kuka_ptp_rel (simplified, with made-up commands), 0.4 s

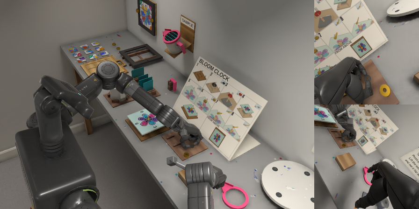R joints 110 72 -88 126 83 -68 32, 436 -239 132, 0 0 -100, 91 42 0, 61, tips 15 -5 125, 15 99 125, 6 43 74, -10 41 65, -21 39 59. L joints 108 23 -114 93 62 -51 83, 587 31 8, 0 -13 -99, -100 9 -1, 7, tips 18 -30 107, 18 -61 109, 6 -44 68, -9 -40 60, -21 -39 55. Torso joints 218. Base. Camera -8 -670 979, 40 67 -63, 86 -51 0

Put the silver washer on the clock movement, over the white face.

R: GRIP(61.1)
L: PTP_REL {A1 0.36, A2 0.14, A3 0.33, A4 0.01, A5 0.64, A6 -0.29, A7 -0.57}
L: GRIP(0.0)
L: SET_middle({middle_x 0.0, middle_y 0.0, middle_z -2.4})
L: SET_ring({ring_x 0.1, ring_y -0.8, ring_z -1.2})
L: SET_little({little_x -0.3, little_y -1.1, little_z -1.7})
